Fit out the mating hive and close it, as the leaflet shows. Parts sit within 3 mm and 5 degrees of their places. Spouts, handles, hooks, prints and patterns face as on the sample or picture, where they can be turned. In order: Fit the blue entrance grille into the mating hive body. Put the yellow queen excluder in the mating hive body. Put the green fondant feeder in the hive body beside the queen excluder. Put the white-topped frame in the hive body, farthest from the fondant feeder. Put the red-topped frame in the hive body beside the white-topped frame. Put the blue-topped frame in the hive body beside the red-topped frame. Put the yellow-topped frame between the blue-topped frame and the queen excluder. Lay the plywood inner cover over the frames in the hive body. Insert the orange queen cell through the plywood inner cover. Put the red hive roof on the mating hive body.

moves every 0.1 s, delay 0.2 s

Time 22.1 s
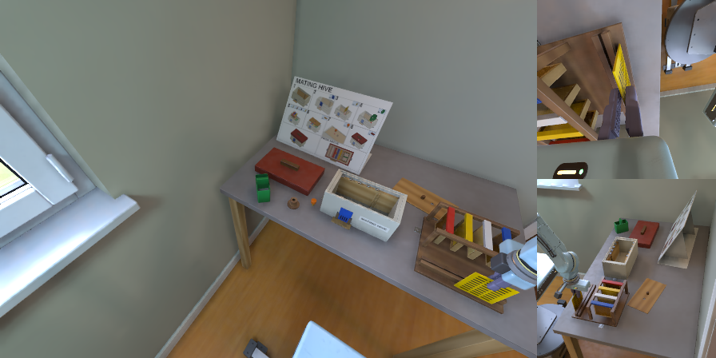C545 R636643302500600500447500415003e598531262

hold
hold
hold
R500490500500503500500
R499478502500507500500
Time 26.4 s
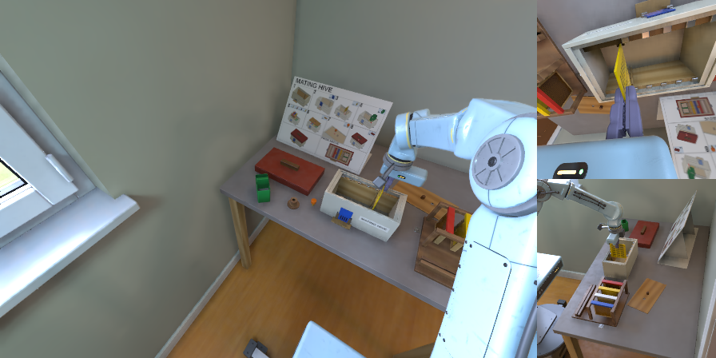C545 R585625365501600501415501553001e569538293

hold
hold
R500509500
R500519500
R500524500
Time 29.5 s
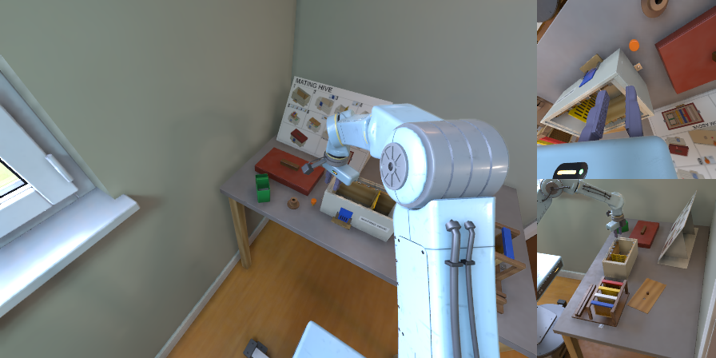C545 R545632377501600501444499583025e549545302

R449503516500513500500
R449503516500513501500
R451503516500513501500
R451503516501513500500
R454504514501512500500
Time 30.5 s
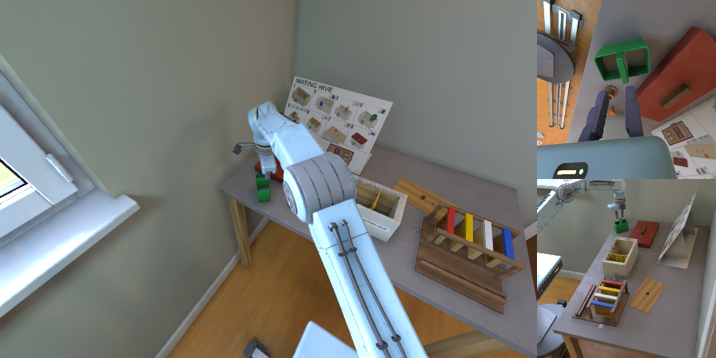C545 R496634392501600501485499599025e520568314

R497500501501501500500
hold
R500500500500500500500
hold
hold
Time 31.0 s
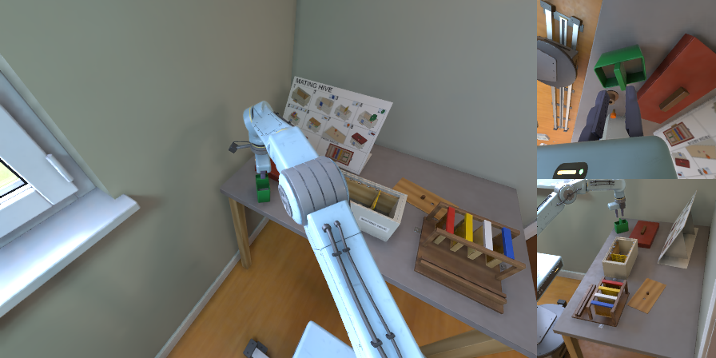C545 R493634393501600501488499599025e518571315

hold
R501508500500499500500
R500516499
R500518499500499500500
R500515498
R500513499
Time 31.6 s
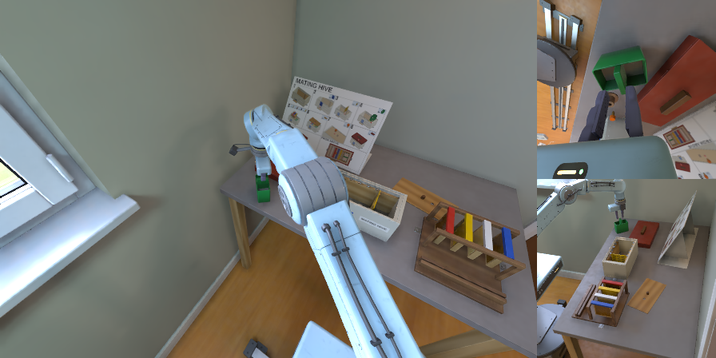C545 R494638392500600501487499599025e518572315

R500511499
R500508499
R500505499
hold
hold
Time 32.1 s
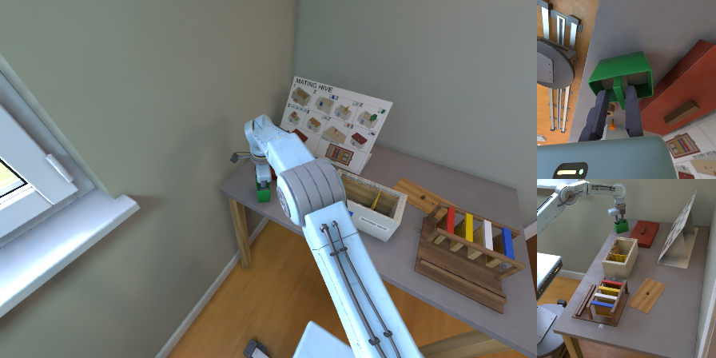C545 R494645392500600501486499599025e517573316

R501500500500500500475
hold
hold
hold
hold
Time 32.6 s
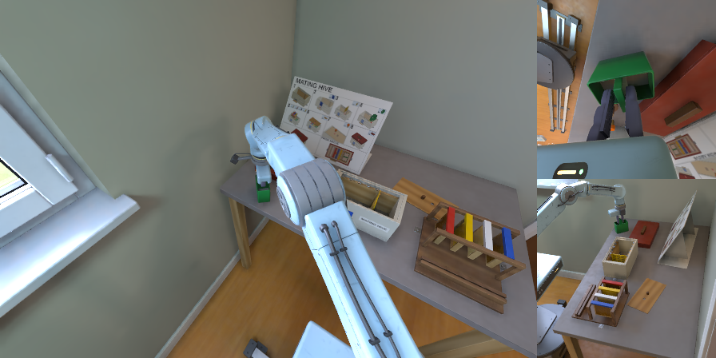C545 R494645392500600501486499599012e517573316

hold
hold
hold
R500488500500501500500
R500475500500502500500
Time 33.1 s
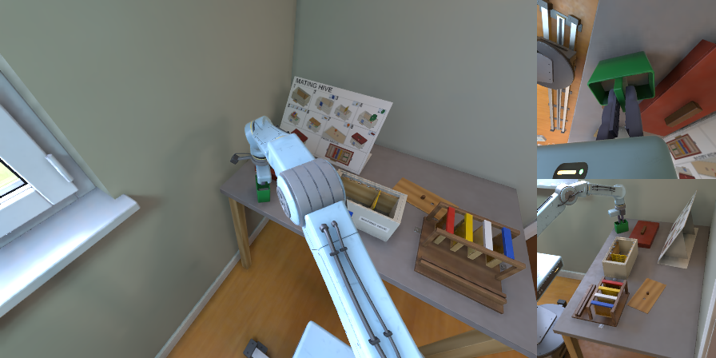C545 R494645392500600501486499599009e517573316

R504460498500505500500
R511454497500507500500
R523456493500509500500
R535464489500510500500
R545476486500510500500
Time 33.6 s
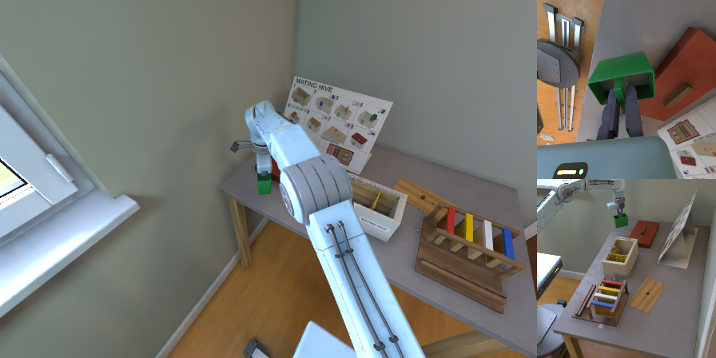C545 R496631391501600501493499600009e519568313

R548486484500510500500
R552491484500510500500
R552492483500509500500
R551493484500508500500
R551493484500508500500
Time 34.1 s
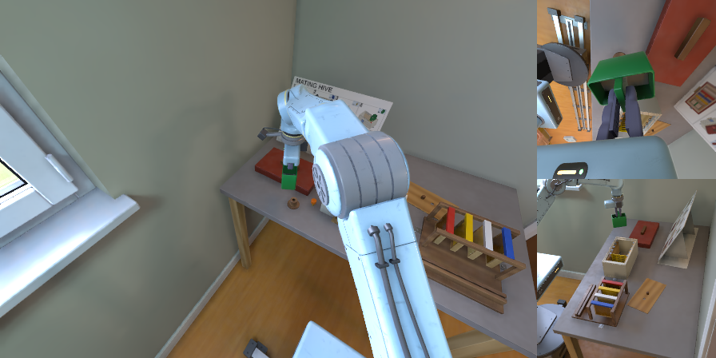C545 R519619384501600501512499599009e530550304

R552493484500508500500
R551493484500508500500
R551493484500508500500
R551493483499508500500
R551493483499508500500
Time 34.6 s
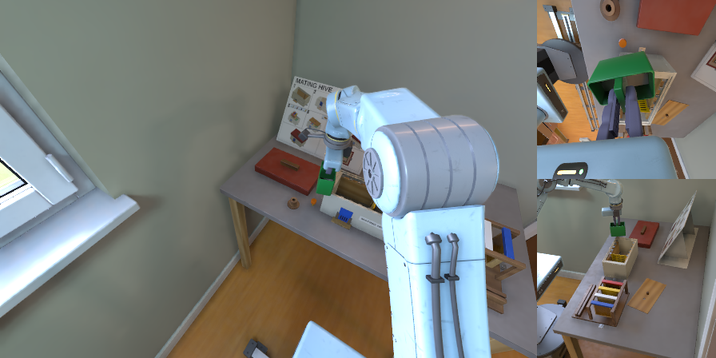C545 R548616375501600502526498596009e542541297

R552493484500509500500
R551493484500509500500
R551494484500508500500
R547497486500508500500
R538503488500508500500
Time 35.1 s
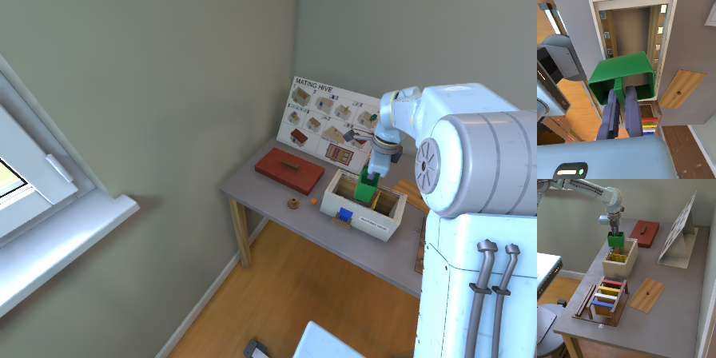C545 R576612366500600501541499591009e553536292

R524511492500506499500
R511515496500504499500
R502513500
R500507500
R499502500
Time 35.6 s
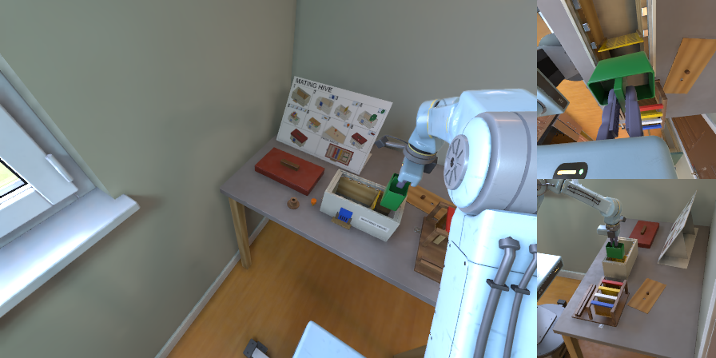C545 R593616361501600501552498585009e559536292

hold
hold
hold
hold
R500507499
R500515499
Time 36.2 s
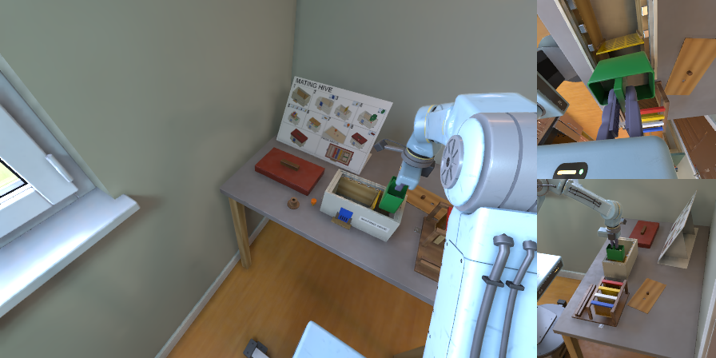C545 R593618361501600501553498585009e559537293

R500523500
R500527500
R500529500
R500529499
R500524500
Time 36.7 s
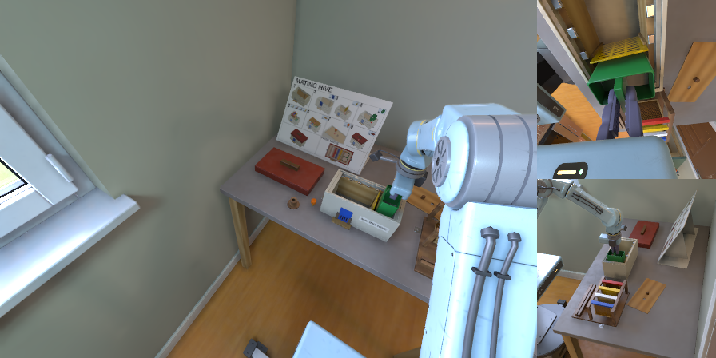C545 R593629361501600501552498585009e559539296

R500519499
R500514500
R500510500
R500507500
R500505500500500500512
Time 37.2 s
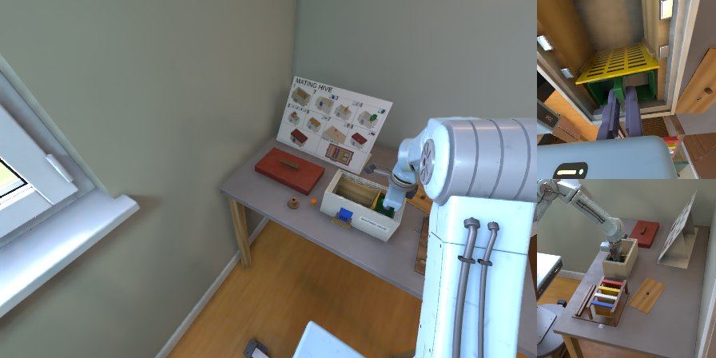C545 R593641361501600501552498585009e560543301

hold
R500501500
hold
hold
hold
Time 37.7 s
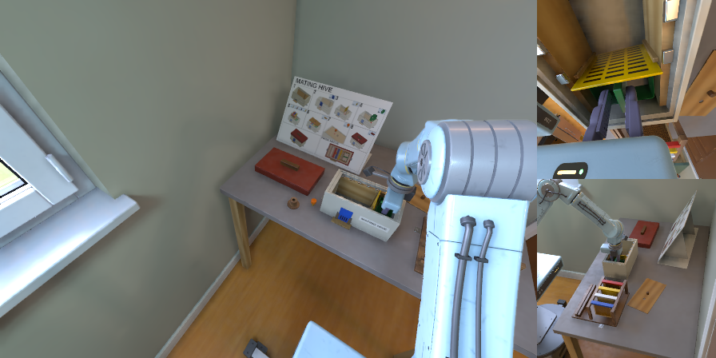C545 R593643361501600501552498585021e560544302

R501492500
R501482500500498500500
R503470499500490500500
R506464497499481500510
R514466492499476500500
R520475488500473501500
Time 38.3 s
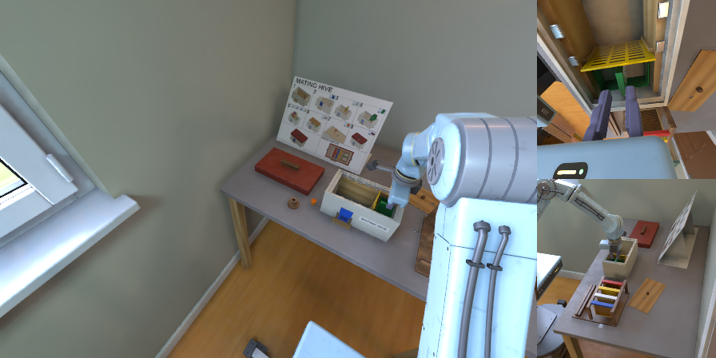C545 R594633361501600501544499590021e561542299

R524487486500472501500
R527496484500471500500
R532503481499471500500
R539505478499470500500
R543506475500469500500
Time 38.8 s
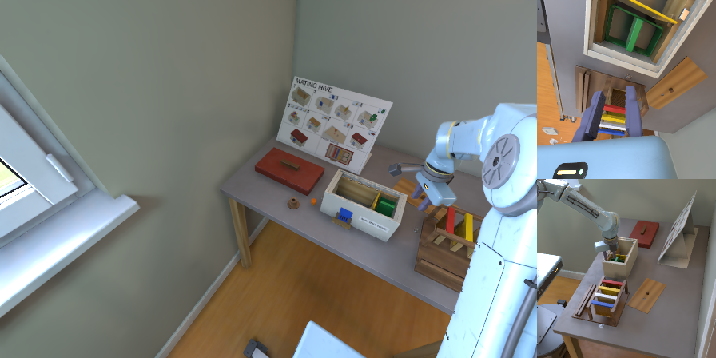C545 R606625354500600501494499600031e569536291

R543507474500469500500
R543506474500470500500
R543507475499470500500
R539506477499472500500
R533505481500476501500
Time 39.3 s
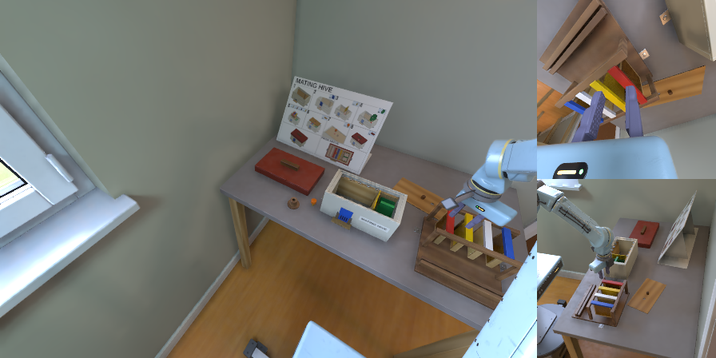C545 R629628340500600500440501580031e584536285

R525504485500482501500
R518503489500488500500
R509501495500493499500
R505500497500496500500
R502500499
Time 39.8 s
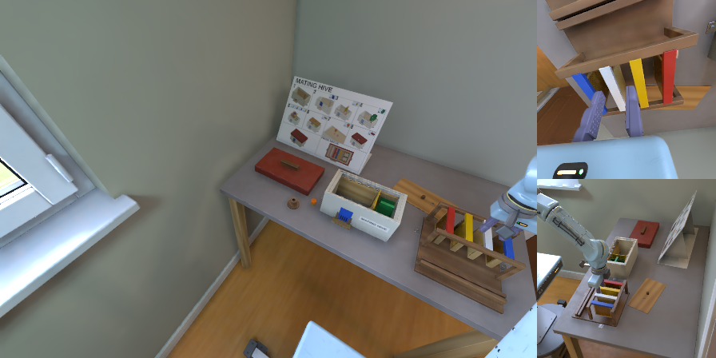C545 R644630332500600499416501555031e596539281

R501500499
hold
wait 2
R506508504
R511516506
R511519505
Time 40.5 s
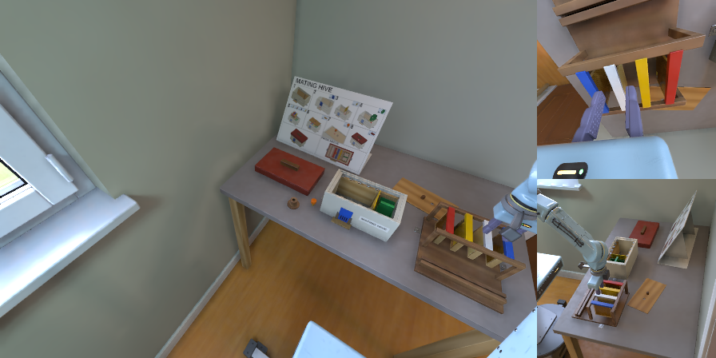C545 R645630332500600499415500553031e596539280

R507515502501500499500
R503511500
R501507500
R501503500
hold
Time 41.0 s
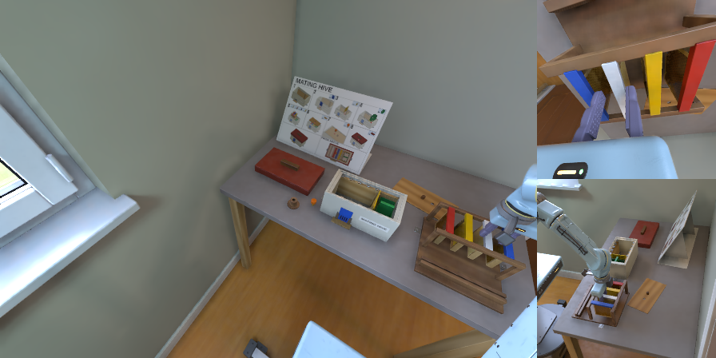C545 R649638333500600499415501553031e601543284

hold
R500500500500500500479
hold
hold
hold
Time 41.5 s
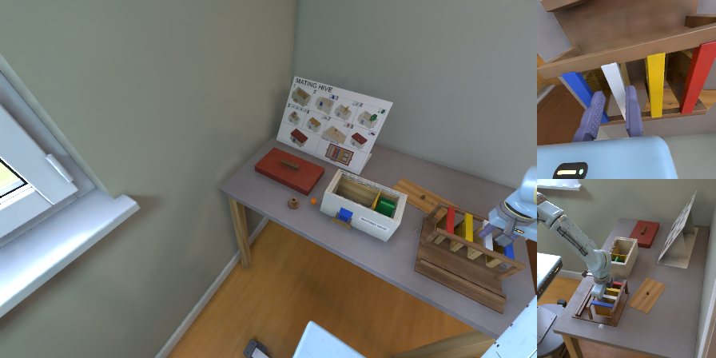C545 R649639333500600499415501553029e601544284

hold
hold
hold
R499500500500501500490
hold
hold
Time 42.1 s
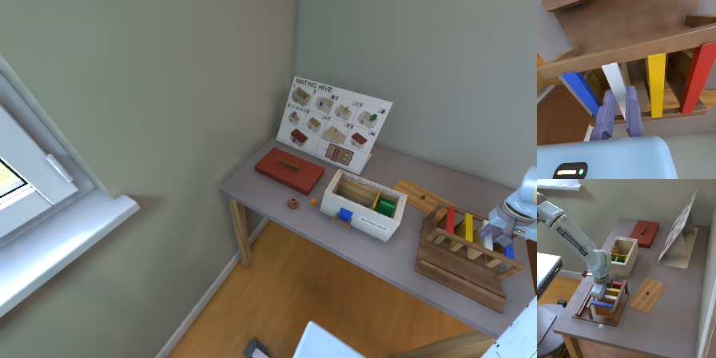C545 R649639333501600500415501553015e601544284

hold
hold
R499499500
R499498500
R499496500
R499494500
R499493500
R499492500
R499491500
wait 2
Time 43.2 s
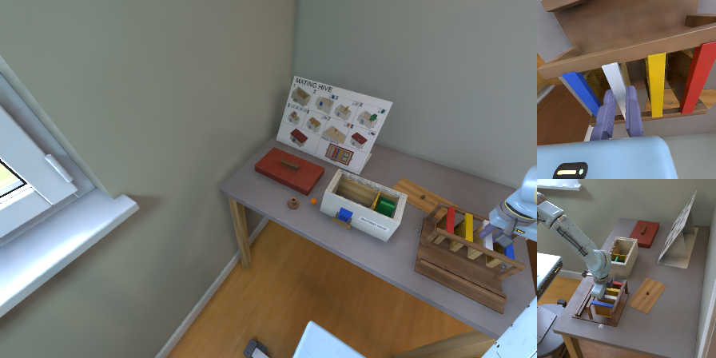C546 R649639333500600500415500553015e601544284

R499499500500500500500
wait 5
R500498500
R500496500
R500494500
R499491500
R499489500
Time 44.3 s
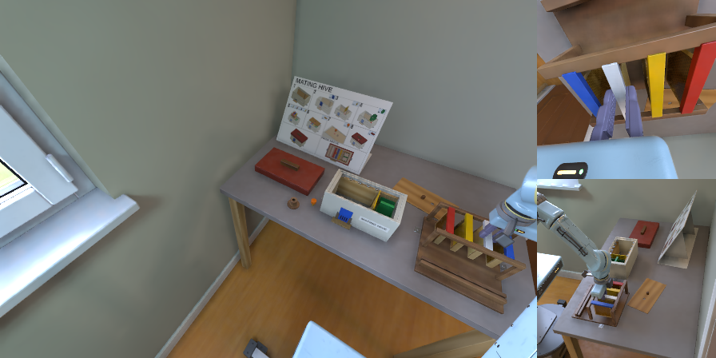C545 R649639333500600500415500553015e601544284

R500487500
R500485500
R500482500
R500481500
R500483500500500499492
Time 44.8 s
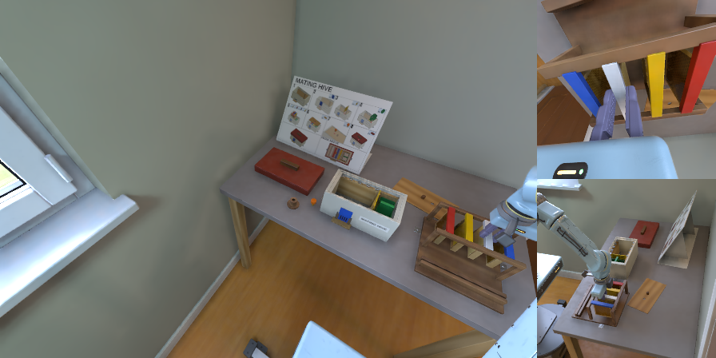C546 R649638333499600499415500553015e601544283

R500477500499501499492
R499498499499501500509
hold
hold
hold
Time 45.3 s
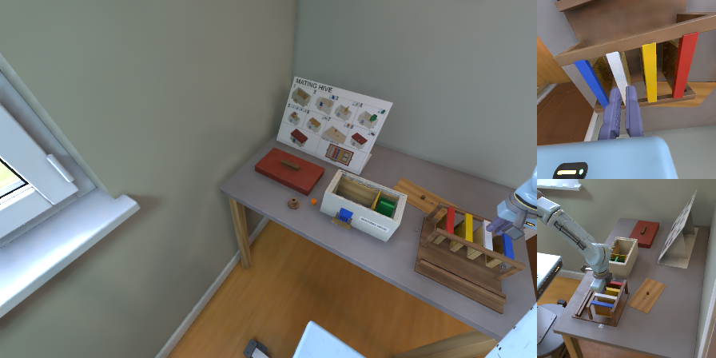C545 R649632333500600500415500553010e599541282

R500500500500500500515
hold
hold
hold
hold
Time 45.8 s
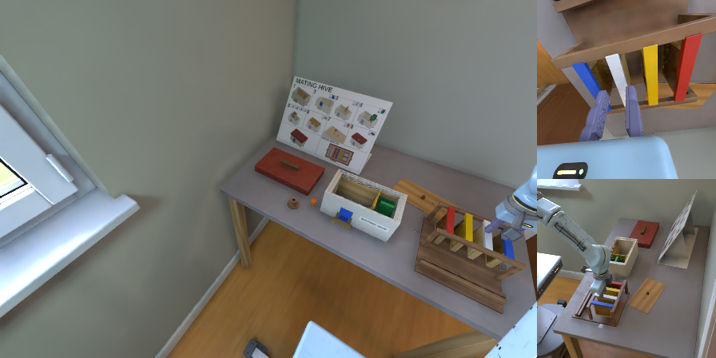C545 R649633333500600500416500554025e600542283

R495501494
R489502488
R488508487501500499500
R492517490
R496524494
R499525498
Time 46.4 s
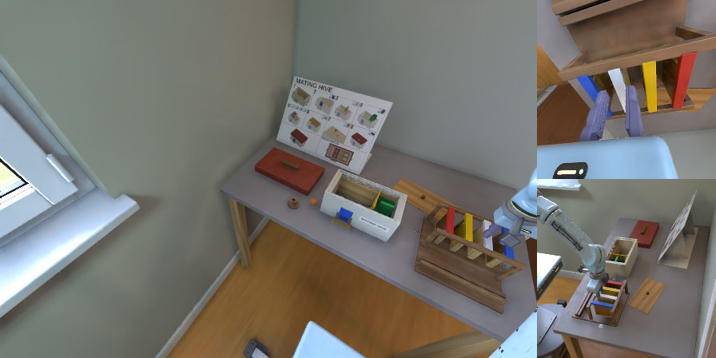C545 R646634330501600500415501553025e598539280

R500520499
R502515499
R502510499
R501507499
hold
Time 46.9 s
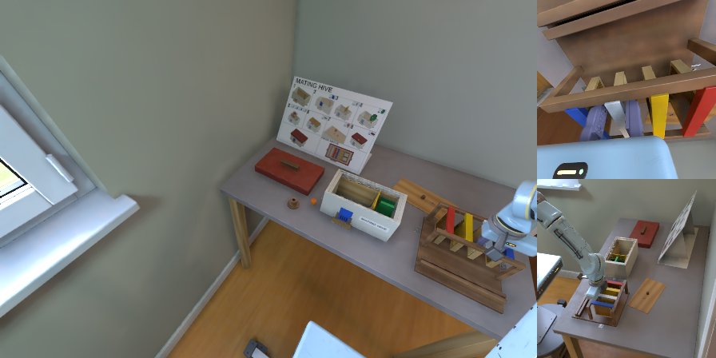C545 R645646328501600501415501553025e601543283

R501501500
R501500500500500500484
hold
hold
hold
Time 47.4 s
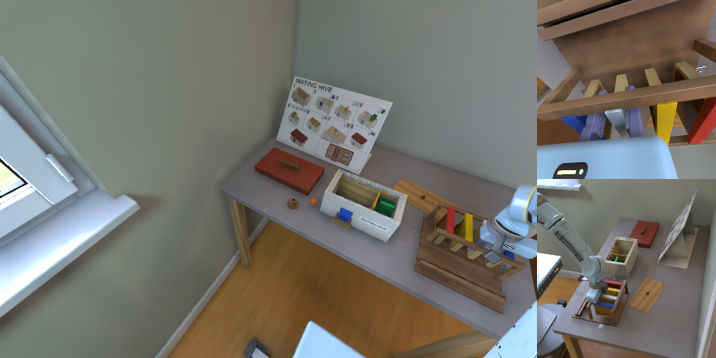C545 R646648328501600501415500553024e602543283

hold
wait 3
R499498500
R500497500
R500496499498500497500
R502495499495500493500
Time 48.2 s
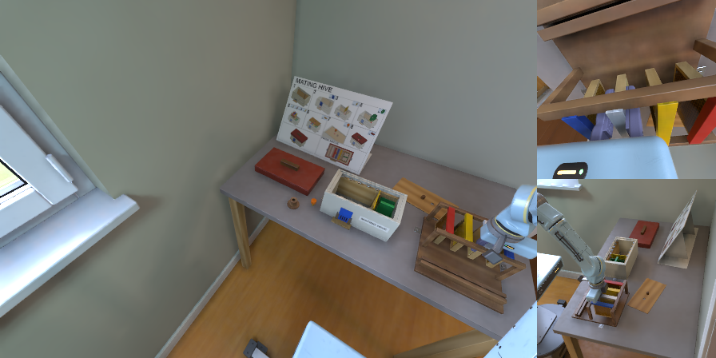C545 R646648328501600501415500553015e601543283

R503494498493500490500
R504494497491500487500
R505494496490500485500
R506493496490500485500
R506493496491500486500
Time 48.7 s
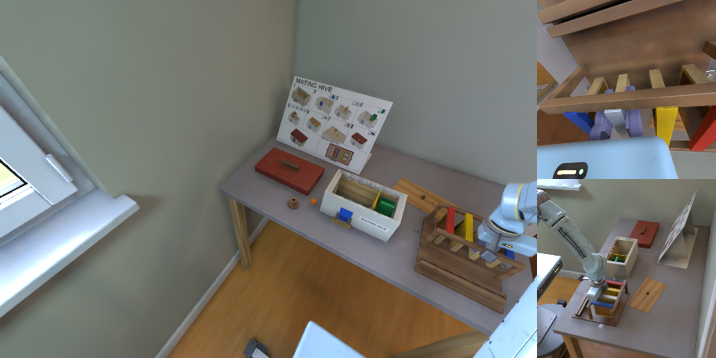C546 R646648327511599494416512553017e597543286

R506493496492500487500
R505492496493501489500
hold
hold
hold
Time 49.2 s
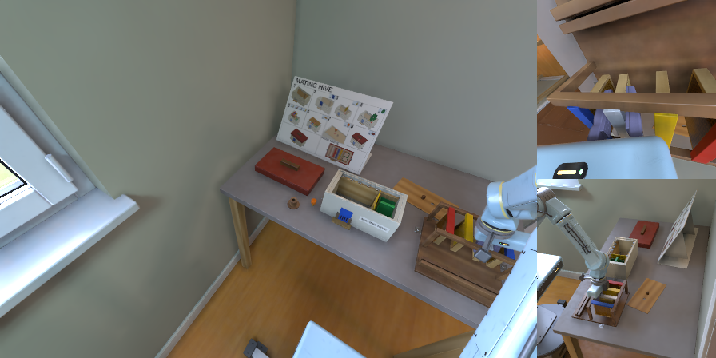C546 R647648326522597488418525551017e591544291

R501493499499500499500
R499493500503500505500
R497493502506500510500
R495493503509501514500
R494492504511501517500
